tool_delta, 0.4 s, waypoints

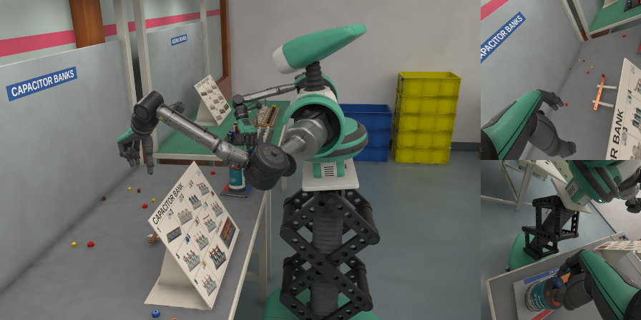R 31 645 1847, -1 100 0, 42 0 -91, 14, tips 13 26 124, 19 66 126, 6 45 70, -10 42 62, -21 41 56. L -291 439 1132, 0 100 1, 65 1 -76, 73, tips 15 -3 125, 24 -91 126, 6 -91 126, -10 -40 66, -21 -39 59. Base. Camera 784, -1 36 93, 100 3 0

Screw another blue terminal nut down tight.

R501500499500500500486t492513499i508487498m500500500r500500499l500500500 L500500500501501500500t500500500m500500500r500500500l499500499 B500500500
